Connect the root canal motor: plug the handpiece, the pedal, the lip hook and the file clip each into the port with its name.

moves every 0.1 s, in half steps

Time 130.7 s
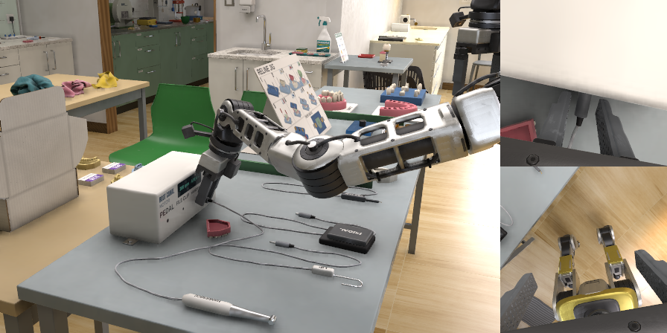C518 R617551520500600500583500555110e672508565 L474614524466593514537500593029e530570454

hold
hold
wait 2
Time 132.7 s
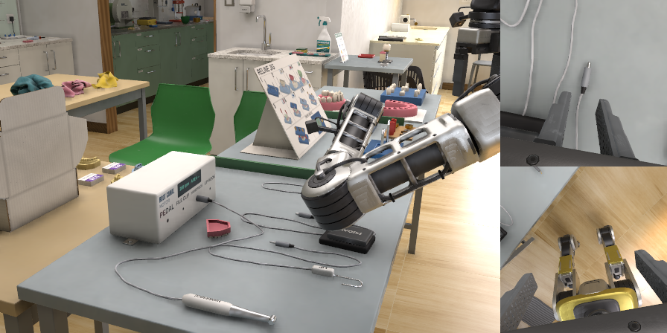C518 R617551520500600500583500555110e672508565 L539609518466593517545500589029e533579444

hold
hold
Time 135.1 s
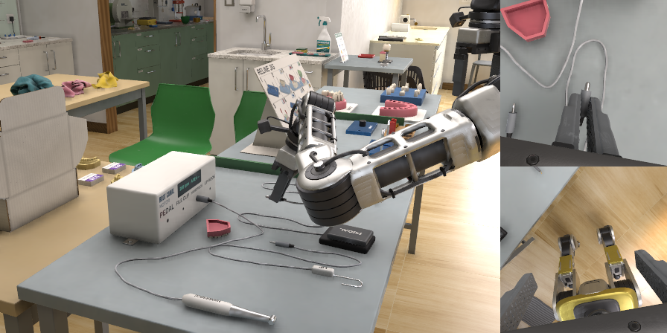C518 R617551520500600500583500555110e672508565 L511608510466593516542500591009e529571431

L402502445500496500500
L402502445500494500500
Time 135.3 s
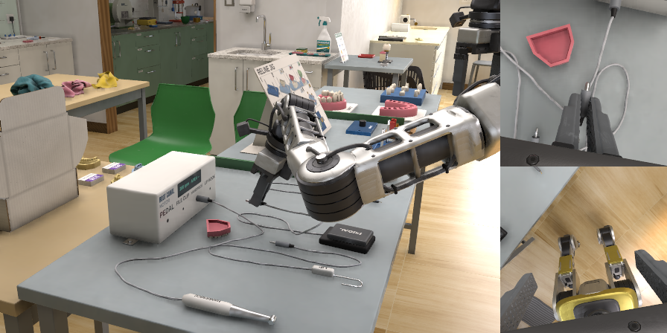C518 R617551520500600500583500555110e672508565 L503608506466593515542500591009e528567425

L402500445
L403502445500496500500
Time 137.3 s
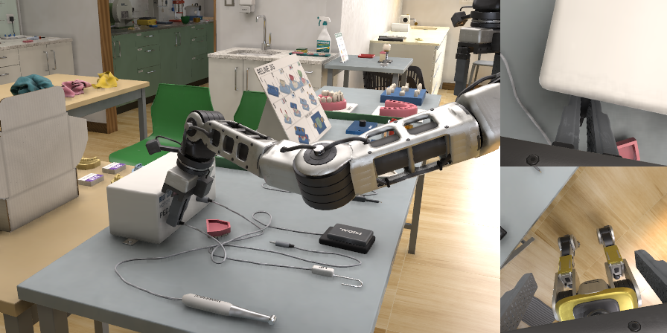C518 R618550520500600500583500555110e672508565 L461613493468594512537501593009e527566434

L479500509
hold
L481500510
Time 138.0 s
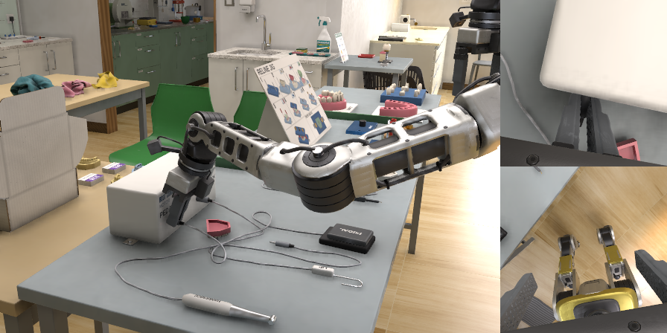C518 R617551520500600500583500555110e672508565 L461613493466593513537501593009e527566431

hold
hold
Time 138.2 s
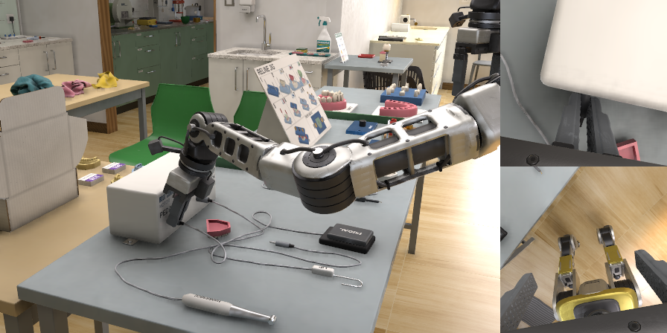C518 R617551520500600500583500555110e672508565 L461613493465593513537501593009e527566431

L502500501503500499517
hold
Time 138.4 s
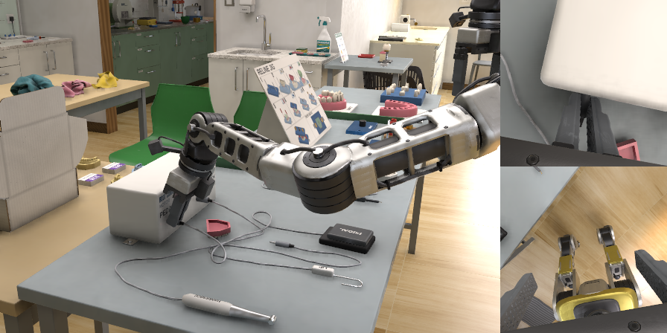C518 R617551520500600500583500555110e672508565 L461613493466593514537500593020e527566431

L500500500500500500500
hold
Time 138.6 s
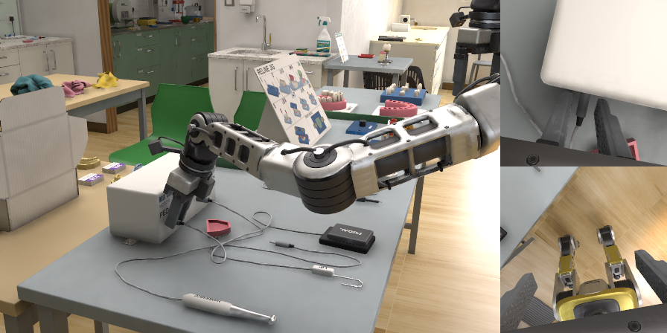C518 R617551520500600500583500555110e672508565 L461613493465593514537500593026e527566430

hold
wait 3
L510476497500500500503
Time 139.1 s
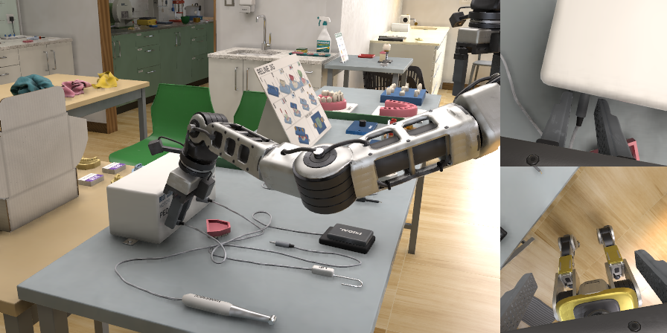C518 R617551520500600500583500555110e672508565 L461613493466593514537500593026e527566431

L525454493500500500504
L551450486
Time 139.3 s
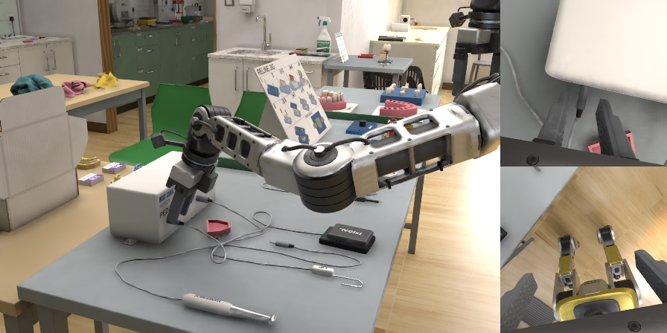C518 R617551520500600500583500555110e672508565 L464609492465593514537500593030e527564428

L575462485
L595484485
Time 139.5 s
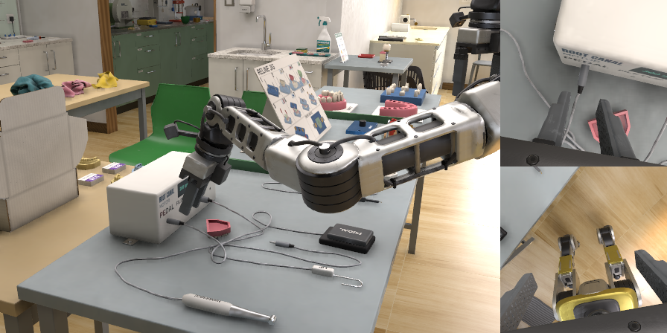C518 R617551520500600500583500555110e672508565 L469605491465593514537500593030e527562421

L606502485e509458435
L610512485e511456442
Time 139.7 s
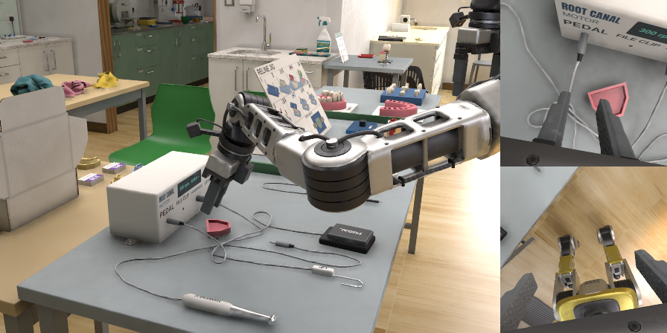C518 R617551520500600500583500555110e672508565 L483604489465593514537500593030e528558414

L612516485501502498500
L612516485
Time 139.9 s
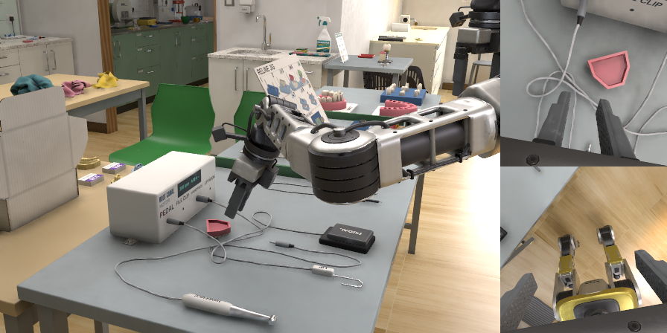C518 R617551520500600500583500555110e672508565 L492605488465593514537500593030e530553409

L610514485
L607514486
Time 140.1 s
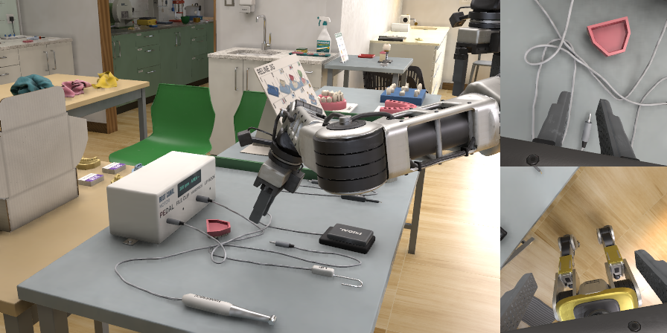C518 R617551520500600500583500555110e672508565 L504607486465593514538500593030e531549406

L600514487
L577510491
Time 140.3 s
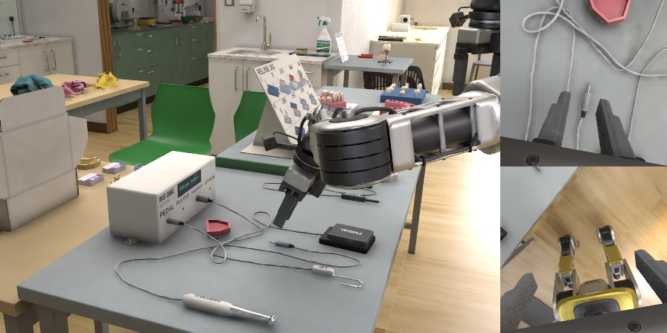C518 R617551520500600500583500555110e672508565 L518608484465593515538500593030e531547404

L552506493
L528504496
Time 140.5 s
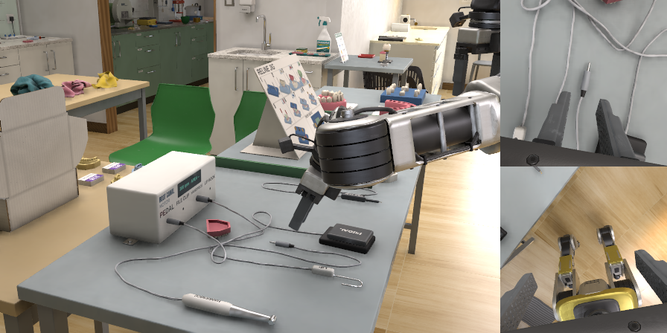C518 R617551520500600500583500555110e672508565 L524609483465593515538500593030e531548404

hold
hold
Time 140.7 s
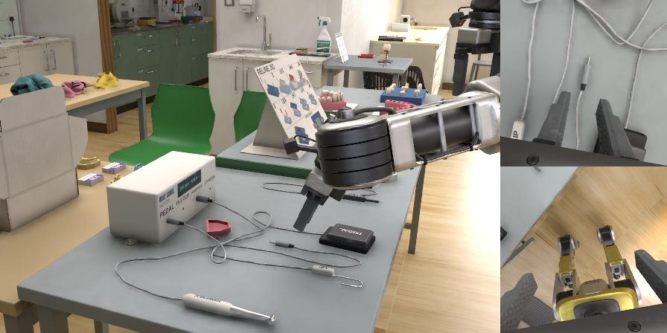C518 R617551520500600500583500555110e672508565 L525609483466593515538499593030e531548404

hold
L487516505500500500491
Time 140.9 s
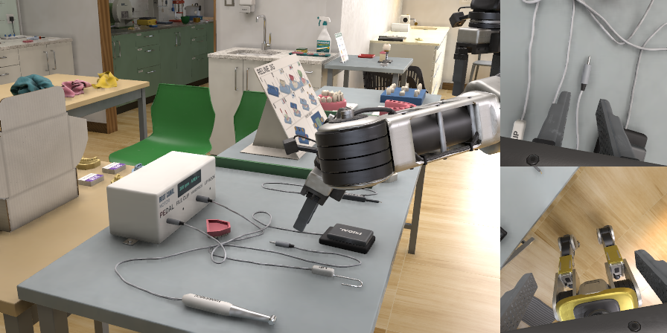C518 R617551520500600500583500555110e672508565 L525609483466593515538499593030e531548404

L474532511
L469544513
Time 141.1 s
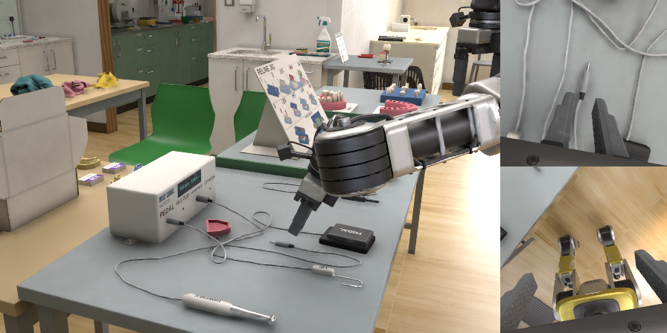C518 R617551520500600500583500555110e672508565 L521614484466593514538499593021e531550405

L469546513
L477542510499500502500
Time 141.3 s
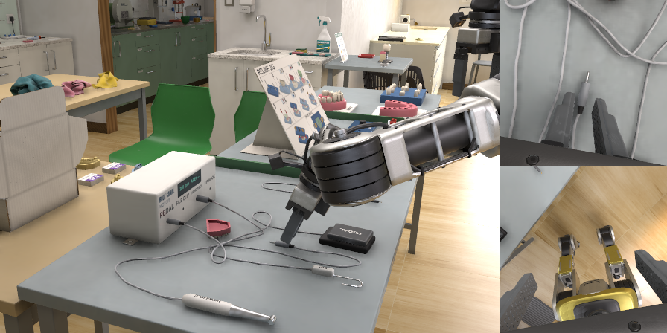C518 R617551520500600500583500555110e672508565 L518619486466593514538500593021e531554407

L486532507
L494516504
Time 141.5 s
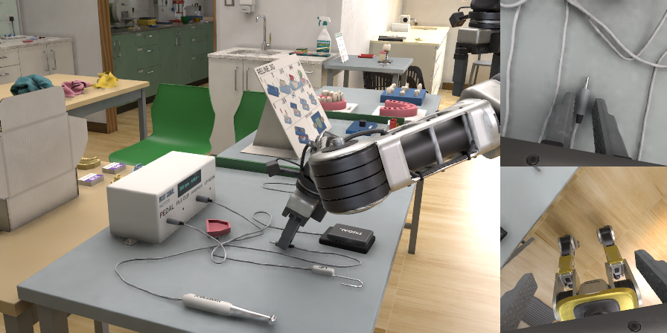C518 R617551520500600500583500555110e672508565 L517621486465593514538500593021e531557408

L497504501
hold
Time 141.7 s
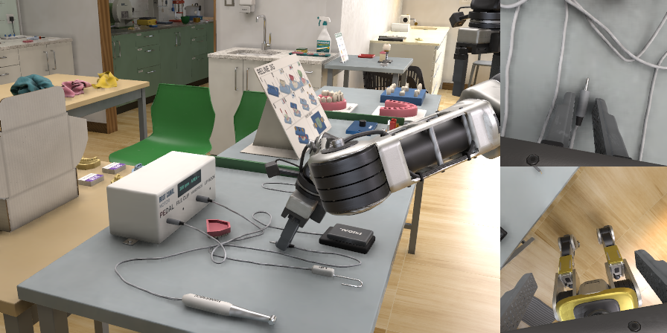C518 R617551520500600500583500555110e672508565 L517622486465593514538500593021e531558408

L501500498500500500479
hold
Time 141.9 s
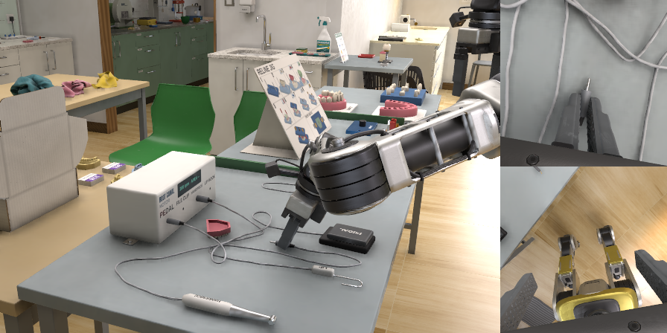C518 R617551520500600500583500555110e672508565 L517622486465593514538500593009e531557408

L500500500
hold
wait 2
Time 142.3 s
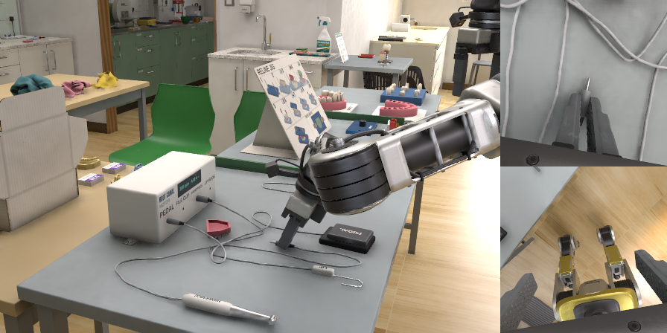C518 R617551520500600500583500555110e672508565 L517622486465593514538500593009e531557408

L500478500
L498456504
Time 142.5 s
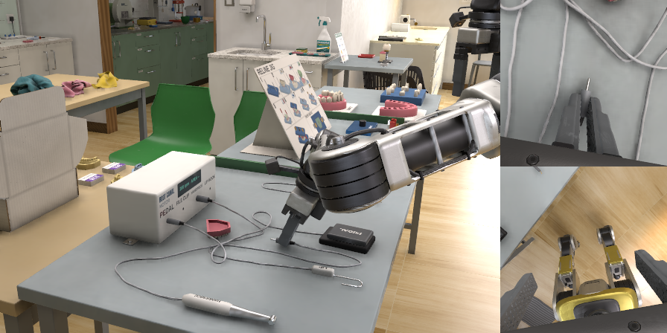C518 R617551520500600500583500555110e672508565 L517620486465593514538500593009e531557407

L491438516
L484434534
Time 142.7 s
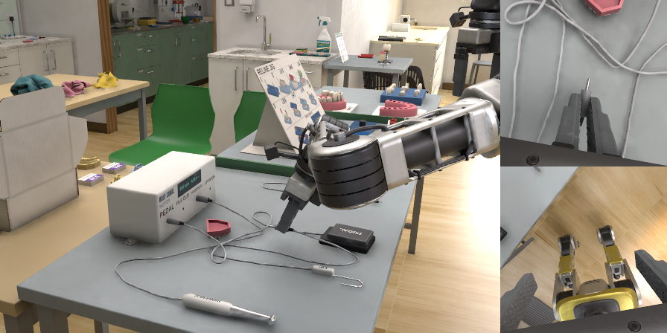C518 R617551520500600500583500555110e672508565 L516614488465593514538500593009e531556408

L469454559
L459480578
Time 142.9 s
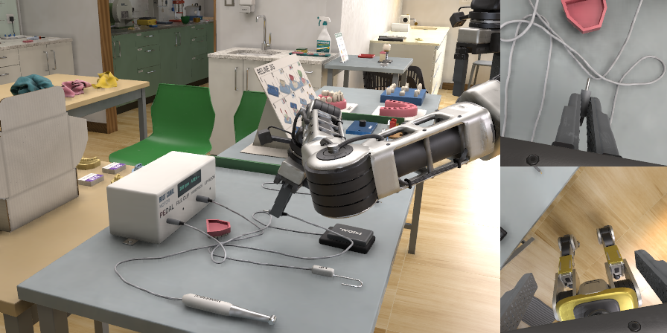C518 R617551520500600500583500555110e672508565 L513608493465593514538500593009e529561414

L457496588
L457500590
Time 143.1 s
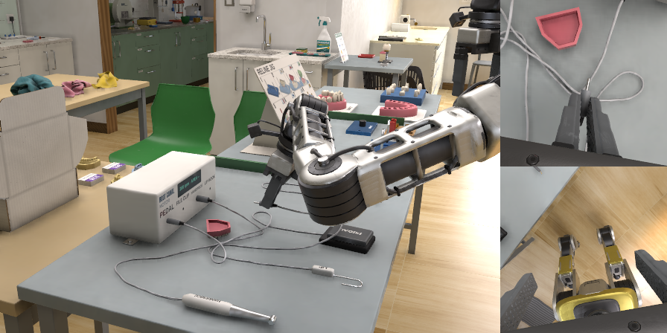C518 R617551520500600500583500555110e672508565 L508607506466593514538500593009e529568424

L457502590e496524594
L455502590
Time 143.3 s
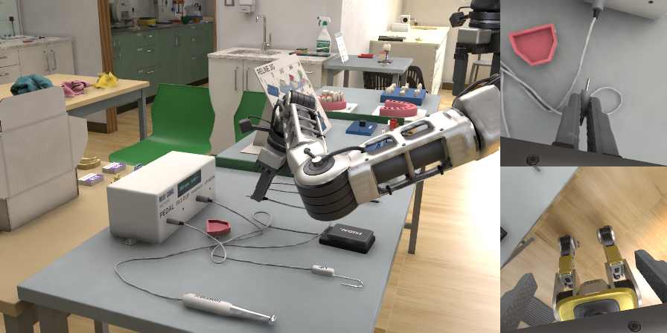C518 R617551520500600500583500555110e672508565 L503608515466593514538500593009e529571435

L455502590
L456504586
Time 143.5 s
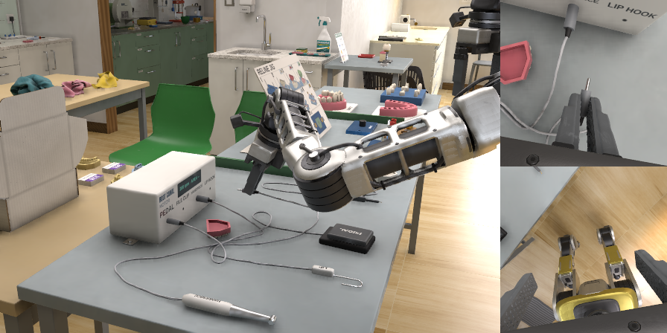C518 R617551520500600500583500555110e672508565 L498608525466593514538500593009e529572445

L454514576
L452524560
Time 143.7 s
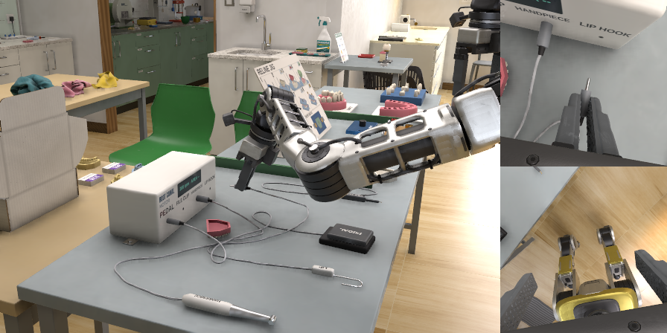C518 R617551520500600500583500555110e672508565 L494610533466593513538500593009e531571455

L460526540
L471522523
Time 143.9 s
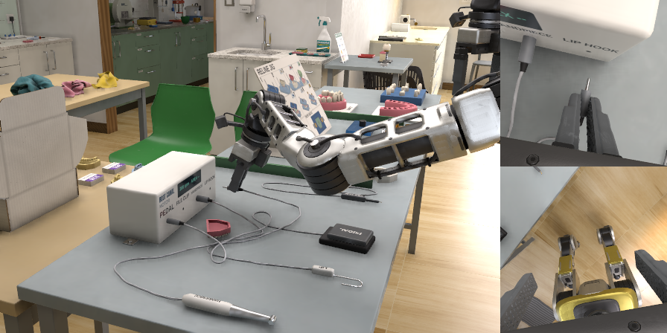C518 R617551520500600500583500555110e672508565 L490612537466593514538500593009e532571461

L483514510
hold
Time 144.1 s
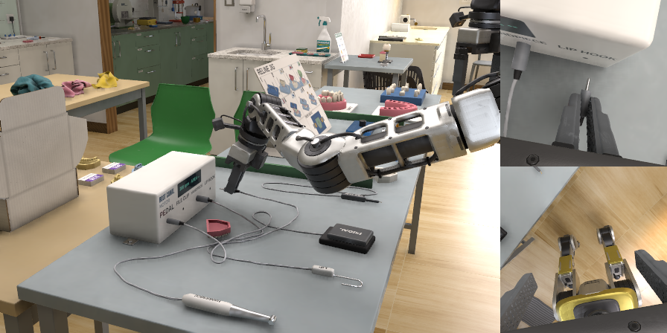C518 R617551520500600500583500555110e672508565 L489613538465593514538500593009e533571463

hold
hold
hold
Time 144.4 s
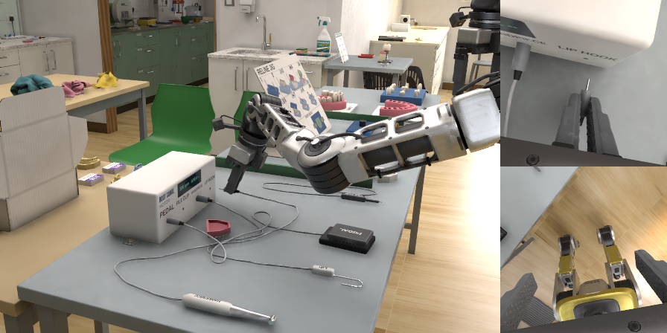C518 R617551520500600500583500555110e672508565 L489613538465593514538500593009e533571463

L492500499
L483500495
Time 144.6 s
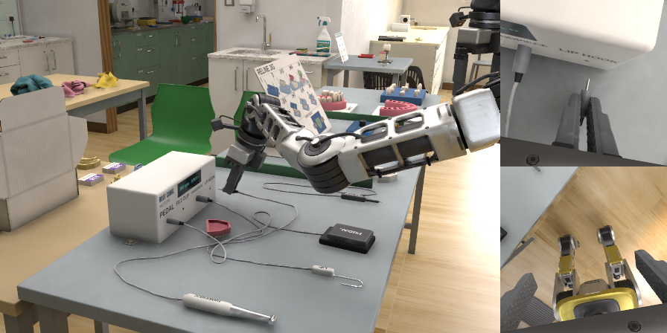C518 R617551520500600500583500555110e672508565 L487613537465593514538500593009e533571463

L479500498501498498500
L478500500
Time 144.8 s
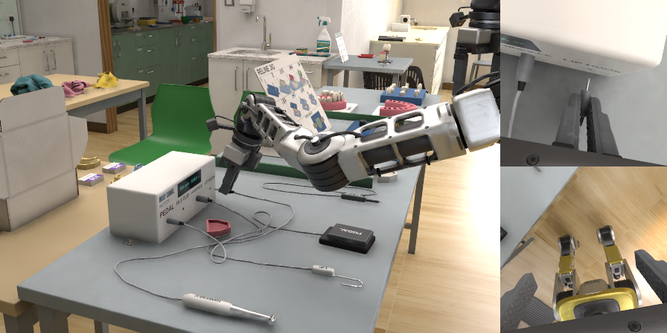C518 R617551520500600500583500555110e672508565 L485613537466593514537500593009e533570463

L479500504500500500500
L478500506
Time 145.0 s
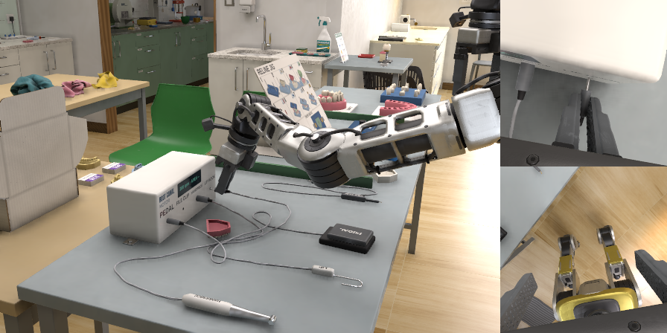C518 R617551520500600500583500555110e672508565 L483613538466593514537500593009e533569465

L479500509
L477500510
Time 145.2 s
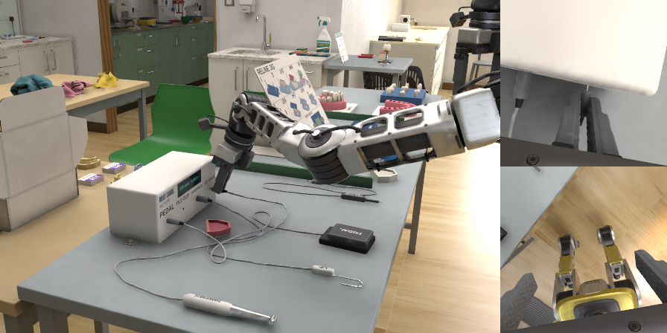C518 R617551520500600500583500555110e672508565 L481613538466593514537500593009e533568467

L475500509
L472500510
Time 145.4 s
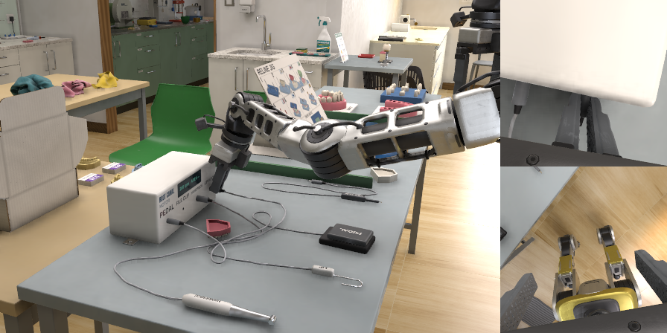C518 R617550520500600500583500555110e672508565 L480613539467594513537500593009e534567469

L477500508
hold
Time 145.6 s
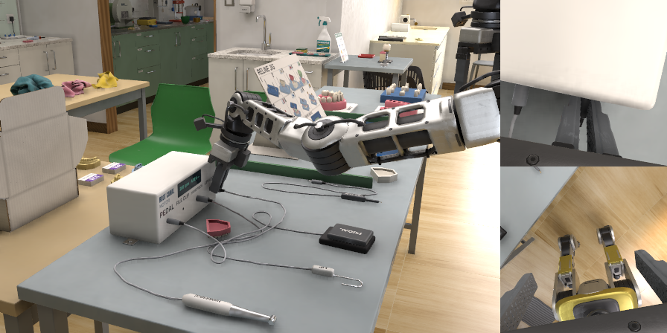C518 R618550520500600500583500555110e673508565 L480613539468594512537501593009e534566471

hold
L490500504
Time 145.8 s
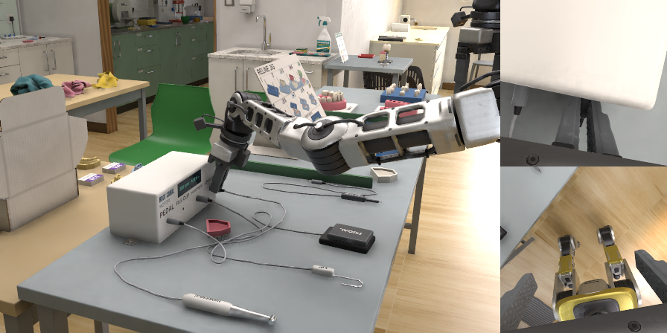C518 R617550520500600500583500555110e672508565 L480613539468594512537500593009e534566471

L497500501
L500500500
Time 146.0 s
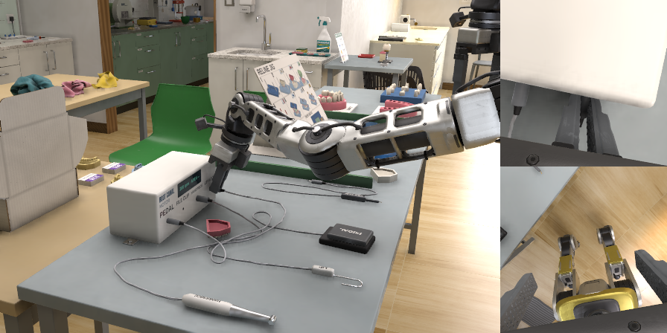C518 R617551520500600500583500555110e672508565 L480613539466593513537500593009e534567469

L503500499
hold
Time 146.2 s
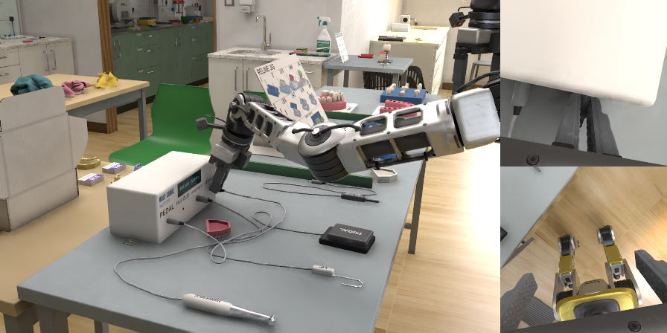C518 R617551520500600500583500555110e672508565 L480613539465593514537500593009e533567468

hold
L502500501500500500517
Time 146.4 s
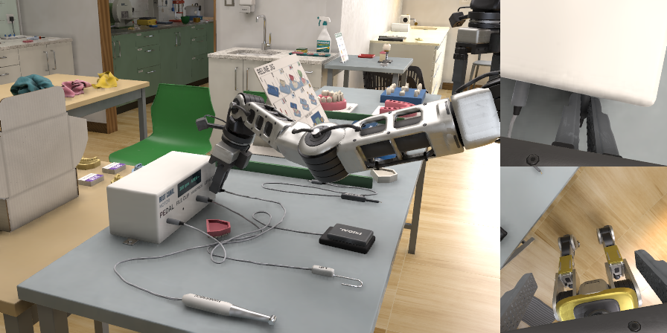C518 R617551520500600500583500555110e672508565 L480613539465593514537500593010e533567468

L500500500
L500500500
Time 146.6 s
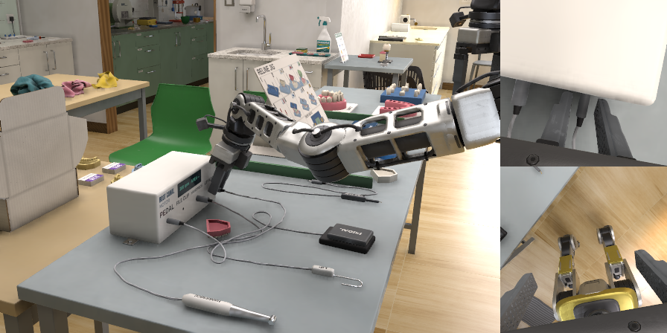C518 R617551520500600500583500555110e672508565 L480613539465593514537500593026e533567468

hold
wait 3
L508480497500500500503
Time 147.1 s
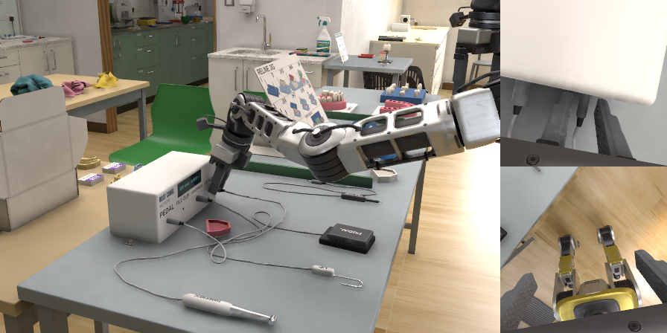C518 R617551520500600500583500555110e672508565 L480613539465593514537500593026e533567468

L519458495500500500504
L542450504
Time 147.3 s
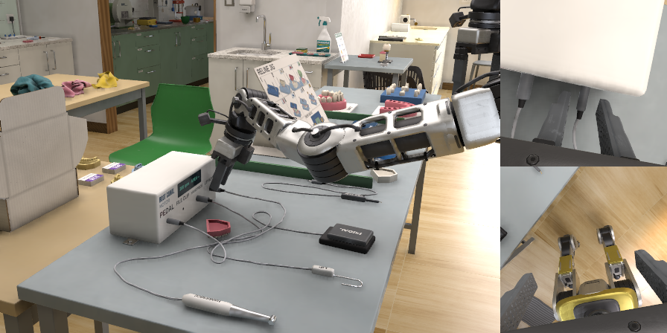C518 R617551520500600500583500555110e672508565 L482609538465593514537500593030e533567466

L562456517501500498500
L578476532e503500508
